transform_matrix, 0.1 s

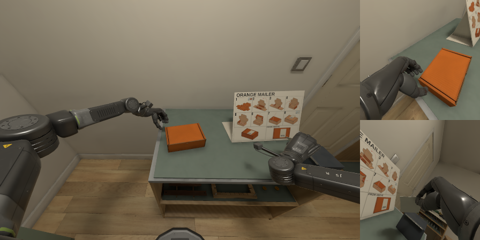R 442 -522 986, 51 -69 -51, 29 -42 86, 0, tips 15 41 124, 16 53 125, 6 44 66, -10 42 59, -21 40 53. L 610 93 930, -18 -42 -89, -91 42 -1, 46, tips 15 -15 124, 21 -75 125, 4 -77 125, -12 -77 122, -27 -78 109. Base. Head 0 38. Camera 97 -1 1397, 76 0 -65, 0 -100 0
right matrix: 0.811 0.291 0.508 0.442 0.585 -0.419 -0.694 -0.522 0.011 0.860 -0.510 0.986; gripper: 0.000; thumb: 0.015 0.041 0.124; index: 0.016 0.053 0.125; middle: 0.006 0.044 0.066; ring: -0.010 0.042 0.059; little: -0.021 0.040 0.053
left matrix: -0.375 -0.910 -0.179 0.610 -0.807 0.415 -0.420 0.093 0.457 -0.013 -0.890 0.930; gripper: 0.046; thumb: 0.015 -0.015 0.124; index: 0.021 -0.075 0.125; middle: 0.004 -0.077 0.125; ring: -0.012 -0.077 0.122; little: -0.027 -0.078 0.109
base: 0.000 0.000 0.000
head: -0.002 0.664

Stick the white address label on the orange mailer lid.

right matrix: 0.709 0.346 0.614 0.455 0.705 -0.370 -0.605 -0.473 0.018 0.862 -0.506 0.984; thumb: 0.017 0.045 0.122; index: 0.017 0.049 0.124; middle: 0.006 0.044 0.067; little: -0.021 0.040 0.054
left matrix: -0.420 -0.898 -0.133 0.615 -0.851 0.440 -0.287 0.071 0.316 -0.007 -0.949 0.938; gripper: 0.029; thumb: 0.015 -0.024 0.124; index: 0.021 -0.067 0.125; middle: 0.004 -0.066 0.125; ring: -0.012 -0.066 0.122; little: -0.027 -0.068 0.109
head: -0.003 0.663
